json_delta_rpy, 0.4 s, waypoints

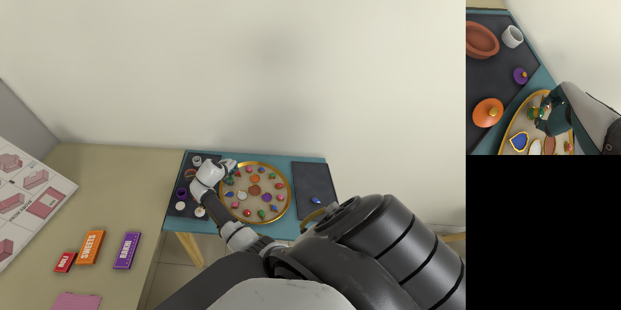R 451 -318 817, -23 -27 -94, 77 -63 -1, 12, tips 15 28 124, 16 64 125, 6 45 63, -10 42 56, -22 42 51. Base. Head -36 50. Camera 55 -47 1547, 52 -37 -77, -58 -81 0

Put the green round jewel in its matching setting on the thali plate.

{"arm": {"position": {"x": 0.9, "y": 1.2, "z": -5.7}, "rotation": {"roll": 0.1, "pitch": 0.0, "yaw": -0.5}, "grip": 0.00, "thumb": {"thumb_x": 0.9, "thumb_y": 12.0, "thumb_z": -3.0}, "index": {"index_x": 1.8, "index_y": -11.2, "index_z": -3.7}, "middle": {"middle_x": 0.0, "middle_y": 0.1, "middle_z": 0.0}, "ring": {"ring_x": -0.2, "ring_y": 0.2, "ring_z": -0.1}, "little": {"little_x": 0.8, "little_y": -0.9, "little_z": 0.6}}, "base": {"forward": 0.0, "left": 0.1, "turn_left": 0.0}}
